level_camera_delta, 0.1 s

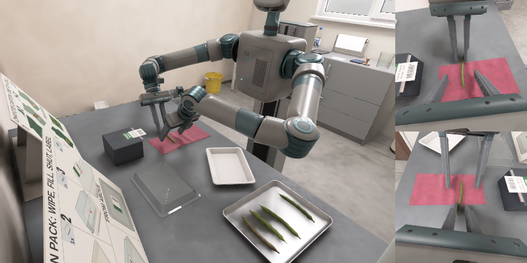R -128 546 928, 28 82 -50, -87 0 -49, 24. L -86 532 864, -35 82 45, 78 0 62, 80. Base. Camera 567, 2 51 86, 100 -4 0

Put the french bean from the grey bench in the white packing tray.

R502501500500502500500 L492499511500501501500 B500500500
